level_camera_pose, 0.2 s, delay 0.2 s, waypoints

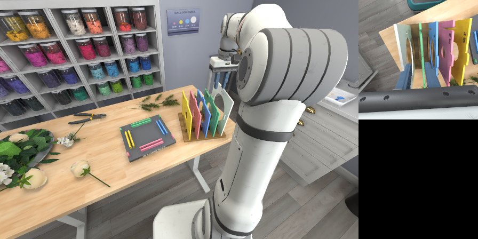R 184 307 551, 0 100 -1, -99 0 -15, 26. Camera 580, 0 69 73, 100 0 0
R546577388500600499401500485026

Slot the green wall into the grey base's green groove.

R542587393500600500401500484025
